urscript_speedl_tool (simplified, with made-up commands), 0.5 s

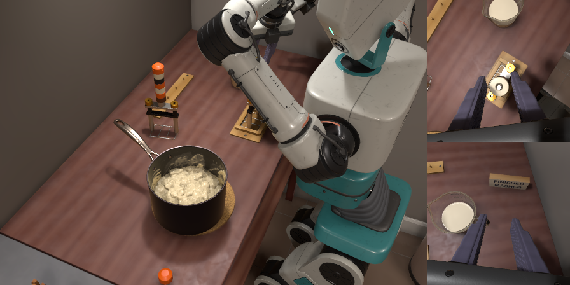R 216 729 1331, -41 83 38, 67 0 74, 40. L 133 702 1071, -9 95 30, 96 0 27, 40. Base. Camera 941, 0 69 72, 100 0 0

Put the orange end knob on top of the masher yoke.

right: speedl(in_tool([0.000, 0.000, 0.000, 0.00, 0.00, 0.00]), a=5)
right: rq_move(176)
left: speedl(in_tool([-0.098, -0.026, -0.069, 0.00, -0.07, 0.00]), a=5)
left: rq_move(152)
set_base([0.000, 0.000, 0.000])
